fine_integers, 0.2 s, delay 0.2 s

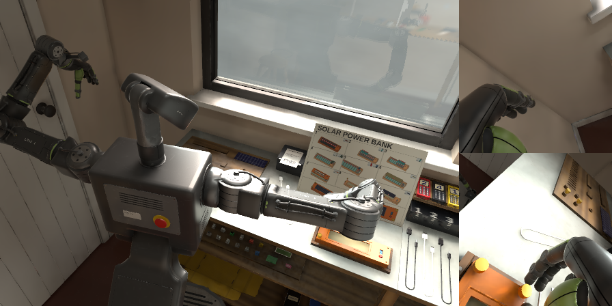R 296 -517 50, 2 1 -100, 25 97 1, 20, tips 15 30 124, 23 64 125, 7 65 125, -10 40 66, -21 39 60. L 401 445 395, 0 0 -100, -100 0 0, 96, tips 15 12 123, 21 -106 124, 4 -106 125, -13 -107 122, -28 -104 102. Base. Camera -596 -346 1006, 77 17 -62, 24 -97 3
29616,-51677,5049,3969,30993,152,1999,1463,2962,12419,2346,6438,12538,652,6486,12504,-1004,4049,6591,-2113,3877,5979,40079,44466,39506,22215,-22205,-10,9600,1505,1199,12308,2108,-10565,12424,400,-10619,12530,-1253,-10691,12154,-2813,-10437,10222,0,0,0

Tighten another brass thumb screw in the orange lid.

29954,-51313,4815,-10440,29729,153,2035,1461,2971,12417,2346,6431,12539,663,6514,12513,-1005,4027,6521,-2084,3869,5984,40144,44482,39477,22212,-22203,-4,9600,1505,1200,12308,2108,-10565,12424,400,-10618,12530,-1253,-10691,12154,-2813,-10437,10222,-4,0,-1
